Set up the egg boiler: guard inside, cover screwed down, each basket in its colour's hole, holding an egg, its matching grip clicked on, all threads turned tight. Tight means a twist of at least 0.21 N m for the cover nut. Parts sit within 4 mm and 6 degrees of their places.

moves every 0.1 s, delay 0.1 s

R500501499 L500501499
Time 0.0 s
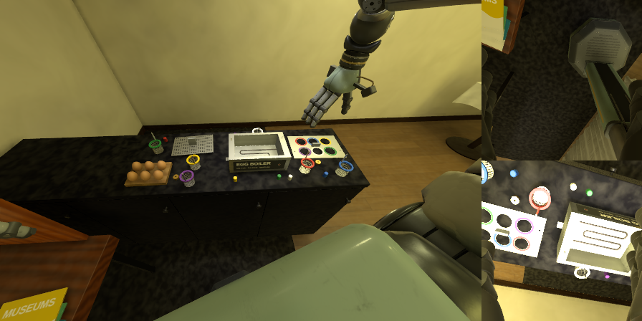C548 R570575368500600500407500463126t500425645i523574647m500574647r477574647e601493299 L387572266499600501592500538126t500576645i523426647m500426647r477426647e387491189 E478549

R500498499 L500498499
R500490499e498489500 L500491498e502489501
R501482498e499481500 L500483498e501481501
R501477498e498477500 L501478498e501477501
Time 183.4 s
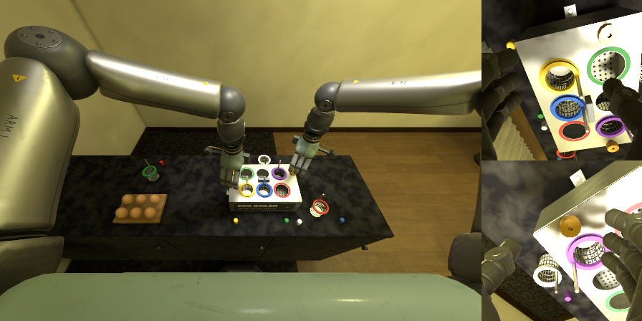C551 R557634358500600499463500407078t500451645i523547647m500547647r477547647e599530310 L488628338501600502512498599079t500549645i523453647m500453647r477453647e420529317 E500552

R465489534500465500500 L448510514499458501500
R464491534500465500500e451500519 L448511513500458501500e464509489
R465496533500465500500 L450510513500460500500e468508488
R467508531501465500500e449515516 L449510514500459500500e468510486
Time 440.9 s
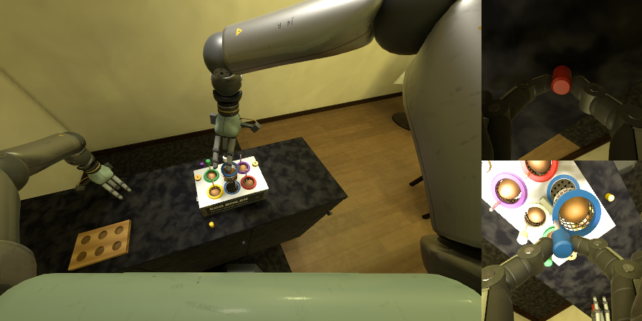C551 R489606344499599487478487403011t500485643i523577645m500514646r477578645e550508311 L342676348500600500414500552013t500516645i523421645m500485646r477422645e377567291 E500552

R496526498500478500500
R496526498500478500500
R496524498500480500500
R497517498500486500500
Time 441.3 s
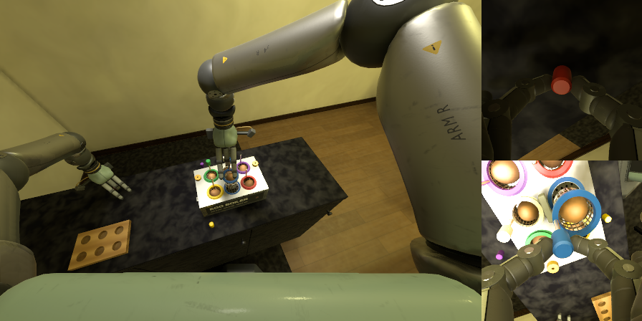C551 R487617343504599487510487401011t500485643i523577645m500514646r477578645e542513312 L342676348500600500414500552013t500516645i523421645m500485646r477422645e377566291 E500552

R499509498500493501500
hold
hold
hold
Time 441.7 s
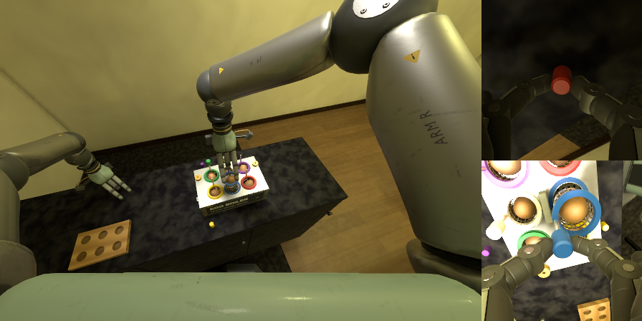C551 R486620343504599488517487402011t500485643i523577645m500514646r477578645e541514312 L342676348500600500414500552013t500516645i523421645m500485646r477422645e377566291 E500552

hold
hold
hold
R502501498
R503500498
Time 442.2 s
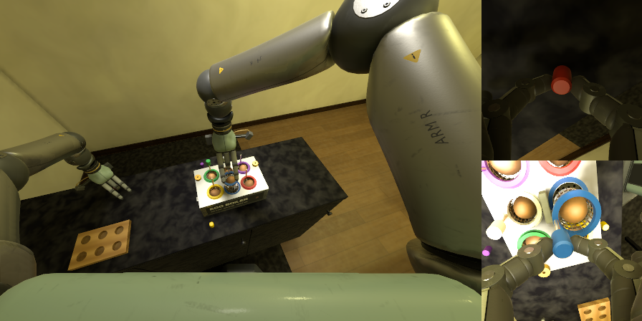C551 R486620343504599488517487402011t500485643i523577645m500514646r477578645e541514312 L342676348500600500414500552013t500516645i523421645m500485646r477422645e377566291 E500552

R503500499
hold
hold
hold
